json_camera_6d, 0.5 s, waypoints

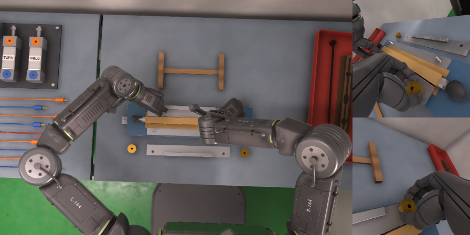R 158 -22 1180, 0 11 99, 76 -65 8, 20, tips 12 23 104, 20 55 105, 5 56 104, -9 36 47, -18 35 43. L -73 -29 1182, 1 10 99, -91 -41 5, 20, tips 14 -24 104, 20 -56 105, 4 -57 105, -8 -36 47, -18 -35 43. Base. Camera 1240, 0 -11 -99
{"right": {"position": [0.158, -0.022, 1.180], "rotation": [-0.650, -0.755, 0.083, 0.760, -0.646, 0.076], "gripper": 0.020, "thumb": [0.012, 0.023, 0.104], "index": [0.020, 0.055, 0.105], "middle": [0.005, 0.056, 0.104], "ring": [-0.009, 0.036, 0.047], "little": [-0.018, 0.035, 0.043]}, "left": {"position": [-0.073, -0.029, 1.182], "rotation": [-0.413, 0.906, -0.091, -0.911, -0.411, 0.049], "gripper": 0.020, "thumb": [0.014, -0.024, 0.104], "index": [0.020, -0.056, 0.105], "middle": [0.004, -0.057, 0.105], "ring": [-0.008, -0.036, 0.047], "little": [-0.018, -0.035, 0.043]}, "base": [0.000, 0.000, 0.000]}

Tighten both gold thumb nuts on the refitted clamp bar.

{"right": {"position": [0.158, -0.023, 1.179], "rotation": [-0.311, -0.945, 0.103, 0.950, -0.309, 0.033], "gripper": 0.024, "thumb": [0.012, 0.021, 0.105], "index": [0.020, 0.058, 0.105], "middle": [0.005, 0.058, 0.105], "ring": [-0.009, 0.036, 0.047], "little": [-0.018, 0.035, 0.043]}, "left": {"position": [-0.071, -0.029, 1.181], "rotation": [-0.734, 0.676, -0.069, -0.680, -0.728, 0.088], "gripper": 0.024, "thumb": [0.014, -0.022, 0.104], "index": [0.021, -0.058, 0.105], "middle": [0.004, -0.060, 0.105], "ring": [-0.009, -0.035, 0.047], "little": [-0.018, -0.035, 0.043]}, "base": [0.000, 0.000, 0.000]}
